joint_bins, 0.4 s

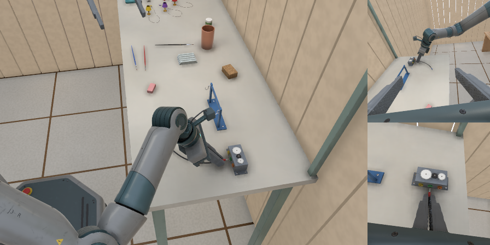R joints 50 26 -56 99 -153 86 54, 735 -145 820, 56 0 -83, 0 -100 0, 4. L joints 25 74 -13 121 126 -57 131, 503 270 1085, 25 -87 -43, -97 -26 -6, 128. Torso joints 685. Camera 530 -636 1599, 12 64 -76, 98 -19 0

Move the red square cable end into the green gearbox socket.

129 127 128 125 129 126 126 0 128 128 128 128 128 128 128 255 128
